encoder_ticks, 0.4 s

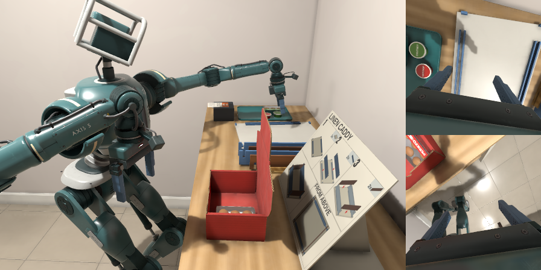R joints 111 73 -84 124 111 -108 55, 331 -299 186, 0 0 -100, 0 -100 0, 110. L joints 93 65 -80 51 81 -89 3, 515 618 118, 19 9 -98, 32 -95 -3, 95. Torso joints 280. Base. Camera 741 -809 587, -38 84 -40, 91 40 -2
3308,2878,1096,3458,3307,822,2670,110,3110,2792,1137,2625,2964,1033,2086,95,280,0,0,2048

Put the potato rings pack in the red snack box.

3308,2878,1095,3458,3307,822,2670,110,3110,2791,1137,2623,2965,1033,2085,95,280,-29,58,2050
